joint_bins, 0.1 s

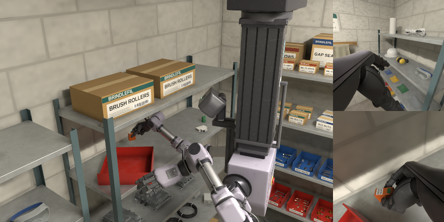R joints 67 3 56 2 -71 70, 817 -285 1472, 53 56 -64, 62 -77 -16, 5, tips 15 31 124, 21 58 126, 5 45 62, -12 43 56, -28 40 51. L joints 54 116 134 -95 85 -74, 327 387 1674, 68 -10 -72, -41 -88 -26, 96, tips 15 12 123, 26 -105 124, 5 -106 125, -16 -106 122, -40 -102 103. Torso joints 745. Base. Camera -175 1295 2400, 39 -84 -38, -91 -41 -3

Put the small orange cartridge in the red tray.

128 128 128 128 128 128 0 128 128 128 128 128 128 128 128 128 128 128 128 128 128 128 128 128 128 128 128 128 255 128 128 128 128 128 128 128 128 128 128 128 128 128 128 128 128 128 132 128
